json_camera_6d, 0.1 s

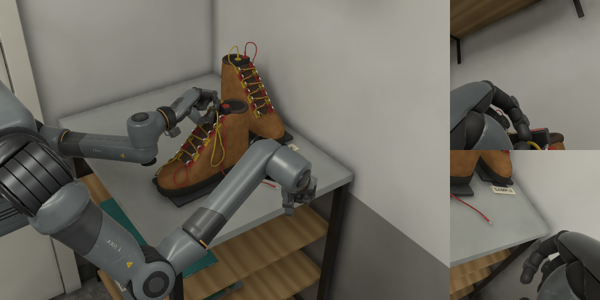R 164 138 1263, 0 81 58, 45 -52 73, 6, tips 17 30 107, 25 62 109, 6 44 75, -13 40 67. L -22 -107 1421, 78 24 58, -22 97 -10, 0, tips 17 -37 106, 24 -52 108, 6 -45 63, -14 -43 57. Base. Camera 951, 0 -81 -58
{"right": {"position": [0.164, 0.138, 1.263], "rotation": [-0.894, -0.263, 0.363, 0.448, -0.517, 0.729], "gripper": 0.006, "thumb": [0.017, 0.030, 0.107], "index": [0.025, 0.062, 0.109], "middle": [0.006, 0.044, 0.075], "ring": [-0.013, 0.040, 0.067]}, "left": {"position": [-0.022, -0.107, 1.421], "rotation": [0.590, 0.046, -0.806, -0.219, 0.970, -0.104], "gripper": 0.000, "thumb": [0.017, -0.037, 0.106], "index": [0.024, -0.052, 0.108], "middle": [0.006, -0.045, 0.063], "ring": [-0.014, -0.043, 0.057]}, "base": [0.000, 0.000, 0.000]}

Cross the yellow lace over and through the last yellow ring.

{"right": {"position": [0.164, 0.138, 1.263], "rotation": [-0.894, -0.263, 0.363, 0.448, -0.517, 0.729], "gripper": 0.006, "thumb": [0.017, 0.030, 0.107], "index": [0.025, 0.063, 0.108], "middle": [0.006, 0.044, 0.075], "ring": [-0.013, 0.040, 0.067]}, "left": {"position": [-0.023, -0.102, 1.422], "rotation": [0.589, 0.045, -0.807, -0.218, 0.970, -0.105], "gripper": 0.000, "thumb": [0.018, -0.042, 0.104], "index": [0.024, -0.046, 0.105], "middle": [0.006, -0.045, 0.063], "ring": [-0.013, -0.042, 0.057]}, "base": [0.000, 0.000, 0.000]}
